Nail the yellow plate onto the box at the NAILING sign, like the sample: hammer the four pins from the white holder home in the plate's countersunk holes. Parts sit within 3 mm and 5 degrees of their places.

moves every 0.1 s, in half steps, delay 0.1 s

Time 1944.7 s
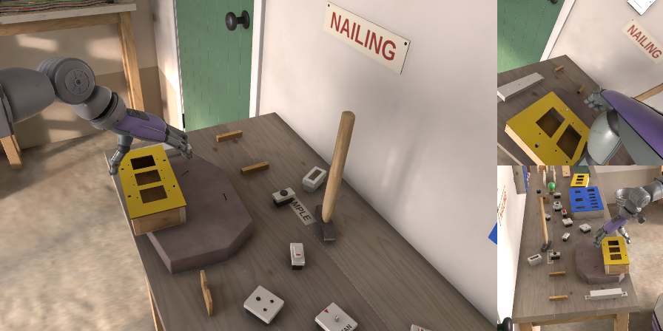C538 R456620403500600500585500553093t514479616i521615612m504617616r488617612l471612590e417569366

R522478521501458498500
R522478521503460499500
R522478521502460501500
R522478521500460500500
R522478521500458500500
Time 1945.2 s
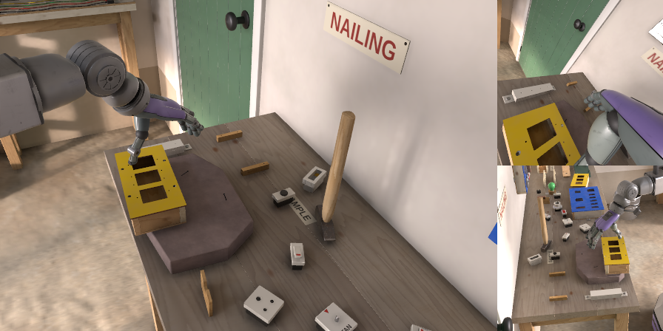C538 R461615409500600500561500579093t514479616i521615612m504617616r488617612l471612590e428565366

R520478520501460498500
R517480518501464498500
R513484513500472500500
R510490507502484501500
R504494501502494501500
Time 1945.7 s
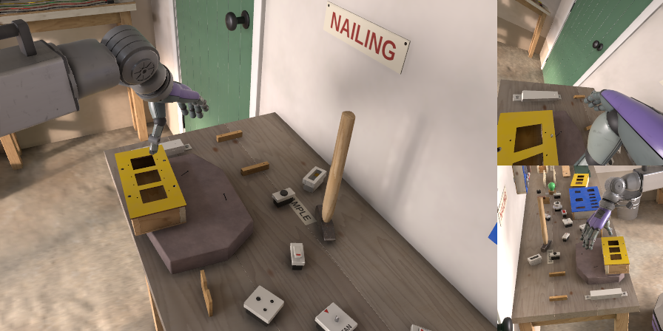C538 R466611414501600500535500594093t514479616i521615612m504617616r488617612l471612590e440561369

hold
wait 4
Rm500499500
Rt501502502i499497502m499489503r500496502
Rt503505504i497493505m499465503r499472507l500491506
Rt500509505i495490506m501435488r500440497l504456513
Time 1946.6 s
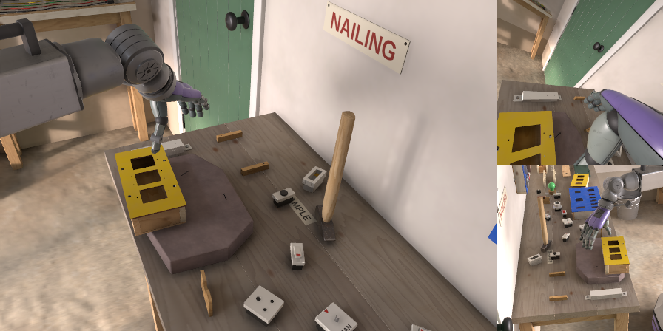C538 R466611414501600500534499594093t515479617i521614613m504611617r488615614l471612591e441561369

Rt500510505i496491505m502436474r503425472l507432498
Rt502507503m502456471r504443461l509436479
Rl505462473
Rt499501500m501493491l504486481
Rm500497495r501499495l502497494
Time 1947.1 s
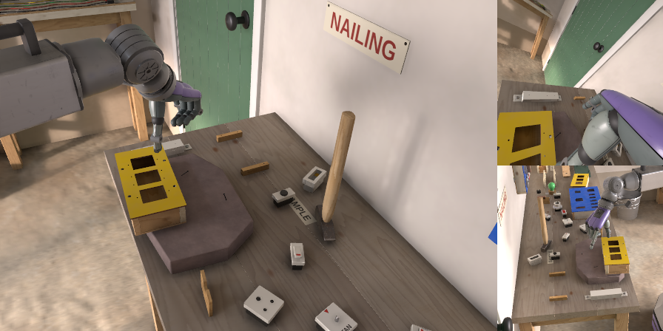C538 R466611414501600500534499594066t518490622i516604619m506538591r491532582l479536579e441561369

R500500500500496500500t498503500i500498501r500499497l502498493
R502504501499488502500t499507500i499494502
R503508502497480501500t500510500i499492502
R505512503497470501500t499511500i499490503
R507514504496464502500t500509498i500491500
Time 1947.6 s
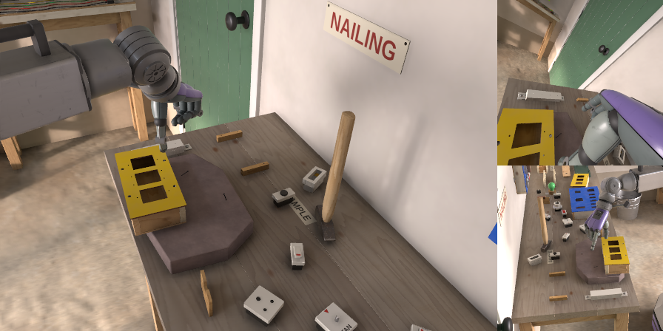C538 R466612415500600499525501597053t515498622i515597621m506536587r491531578l481533571e443562370

R507516504496460502500t500511490i500491495
R507516504496458502500t500510487i500491490
R506516506496458502500t501509488i501491486l501500500
R507516507496460502500t501509491i501490488
R507516507496462502500t501509494i501490493
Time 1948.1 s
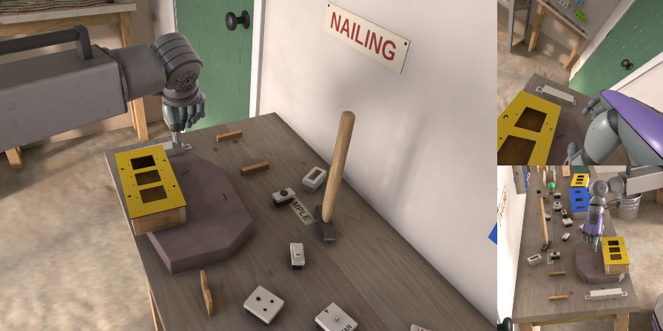C538 R468617417500600496490504599030t516514609i516581610m506536587r491531578l481533571e454564374

R507516504496460502500t501510496i501490497
R507516504496460502500t501510498i501491499
R507516504496460502500t501511499i501490499
R506516506495462504500t500509500i501490499
R506516506495460504500t500506500i500495500
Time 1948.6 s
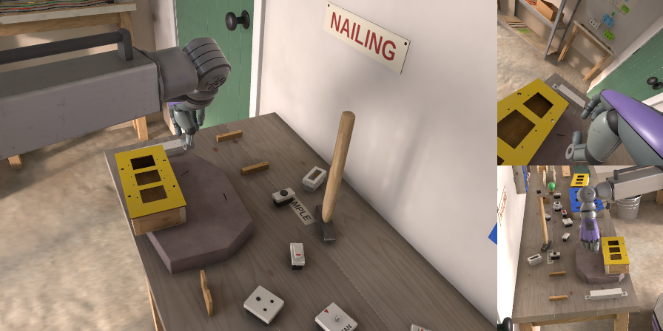C538 R470621418500600492457507590007t517529604i518567605m506536587r491531578l481533571e465568382

R506516506496460502500t500505500i501495500
R507514504497462501500t500496499i500496499r500500499
R505510503497470501500t500494500i500499500
R503506502498478503500t500498500i500499500
R500502500499488502500t500503500
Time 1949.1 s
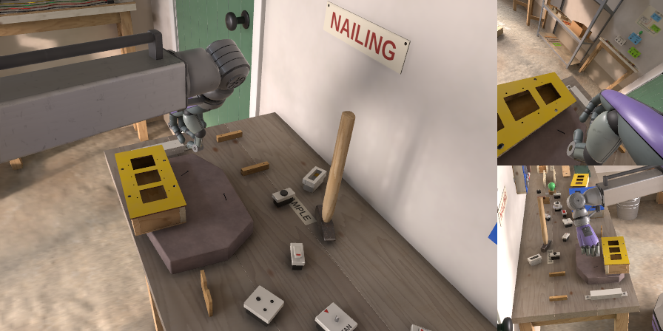C538 R471625420502599489432509573004t517530604i518561605m506536587r491531578l481533571e473571391

hold
Rt500502499i500497498l501500500
R499498497t501507496i502492495m501499497r500499497l501499497
Rt500502500i500500499m500501500r501500500l501500500
Rm500501501r500500501
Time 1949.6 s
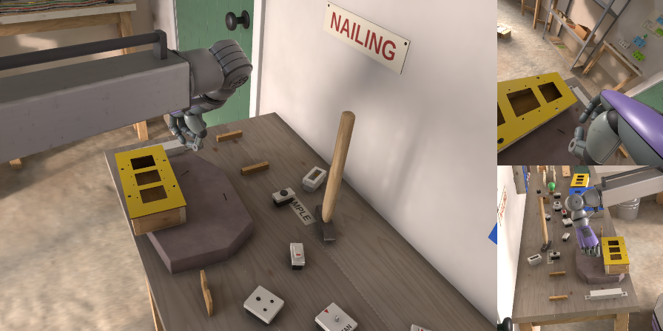C538 R471626420501599489429509570000t518536602i520556602m506535585r491531577l481532569e474572392

Ri499505502m500501502
hold
Ri500501501
R499506497
R499516494
R499528494
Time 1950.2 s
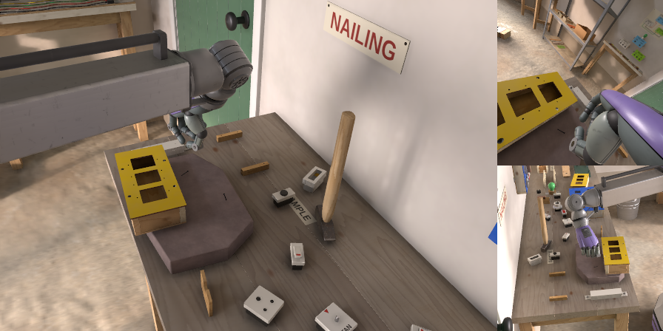C538 R471626420501599489429509570000t517536604i519560604m506537587r491531579l482532570e474572392

R500536493
R499540494
R498540492
R497536493
R499528494
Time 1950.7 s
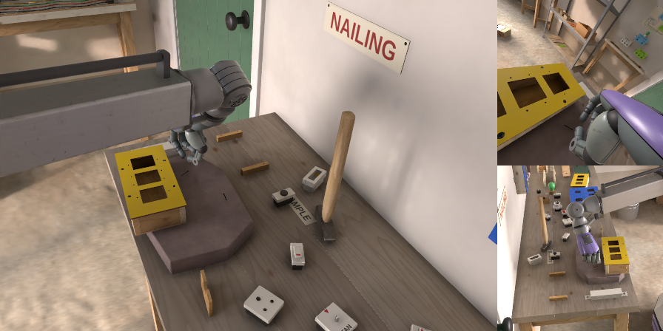C538 R471635419501599489429509570000t517536604i519560604m506537587r491531579l482532570e474580392

R499516494
hold
R499498497
hold
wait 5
R498502499
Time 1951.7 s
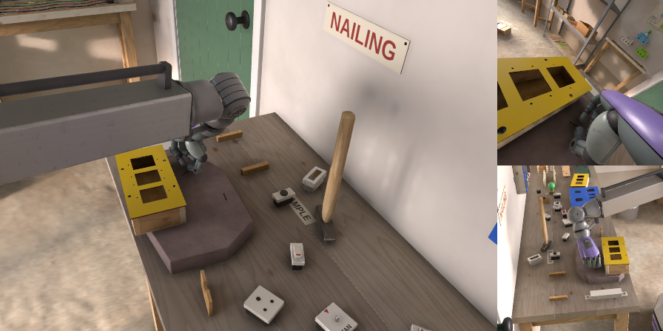C538 R471640419501599489429509570000t517536604i519560604m506537587r491531579l482532570e474584391

R497508501500498500500
R496512502
R496510502500498500500
hold
R498500499
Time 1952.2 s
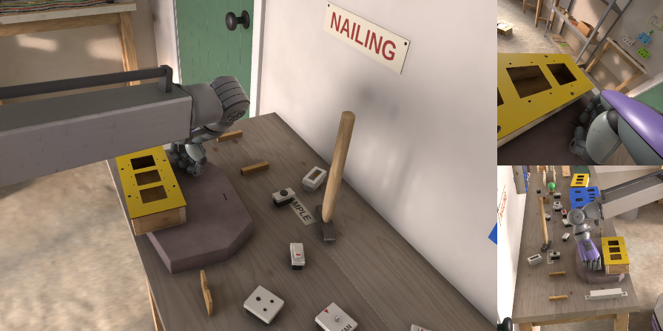C538 R471642420501599489428509569000t517536604i519560604m506537587r491531579l482532570e474586392

hold
hold
R498498496
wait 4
R498500499
R498502499
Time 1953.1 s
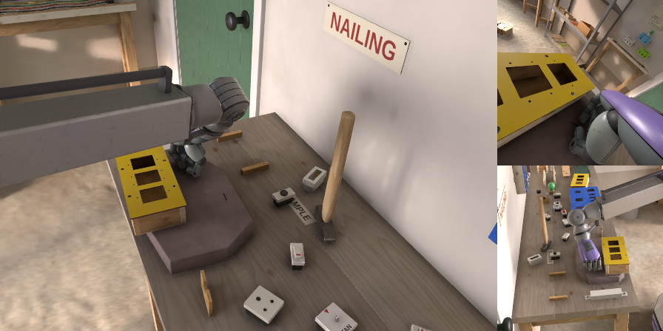C538 R470642420501599489428509569000t517536604i519560604m506537587r491531579l482532570e473587392

R498504499
R499504497
R499504497
hold
hold
hold
